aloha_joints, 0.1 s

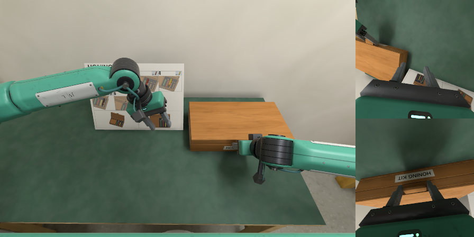R joints 63 65 -91 136 -154 73 -97, 482 -259 881, 59 0 -81, 0 100 0, 65. L joints 81 39 -82 117 -90 76 -103, 492 59 995, -1 -35 -94, 0 94 -35, 49. Torso joints 647. Base. Head 0 48. Camera 134 -1 1435, 66 0 -75, 0 -100 0
[1.409, 0.683, -1.423, 2.046, -1.579, 1.321, -1.800, 0.45, 1.093, 1.128, -1.596, 2.378, -2.684, 1.279, -1.701, 0.59, 0.647, 0.000, 0.000, 0.000, 0.000, 0.846]

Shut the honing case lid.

[1.409, 0.683, -1.423, 2.045, -1.579, 1.321, -1.801, 0.45, 1.093, 1.128, -1.596, 2.376, -2.681, 1.277, -1.703, 0.72, 0.647, 0.000, 0.000, 0.000, 0.000, 0.846]
